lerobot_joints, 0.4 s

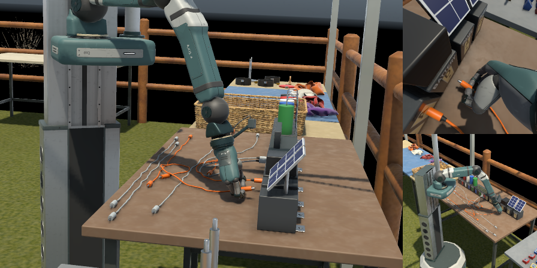R joints -28 77 79 5 72, 576 317 17, -19 55 -82, 75 -46 -48, 0, tips 18 36 105, 19 56 107, 7 45 63. Torso joints 840. Base. Camera 1934 -384 498, -90 38 -21, 38 92 4
{"j1.pos": -28.1, "j2.pos": 76.9, "j3.pos": 78.5, "j4.pos": 4.7, "j5.pos": 71.7, "grip.pos": 0, "thumb_x.pos": 18.2, "thumb_y.pos": 35.7, "thumb_z.pos": 105.3, "index_x.pos": 18.7, "index_y.pos": 56.1, "index_z.pos": 107.2, "middle_x.pos": 6.7, "middle_y.pos": 45.1, "middle_z.pos": 62.9, "t1.pos": 839.6, "forward.pos": 0.0, "left.pos": 0.0, "turn_left.pos": 0.0}

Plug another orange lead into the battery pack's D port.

{"j1.pos": -28.3, "j2.pos": 77.3, "j3.pos": 77.7, "j4.pos": 4.7, "j5.pos": 71.9, "grip.pos": 0, "thumb_x.pos": 20.8, "thumb_y.pos": 56.5, "thumb_z.pos": 92.5, "index_x.pos": 23.6, "index_y.pos": 35.3, "index_z.pos": 91.3, "middle_x.pos": 6.7, "middle_y.pos": 45.2, "middle_z.pos": 63.0, "t1.pos": 839.6, "forward.pos": 0.0, "left.pos": 0.0, "turn_left.pos": 0.0}
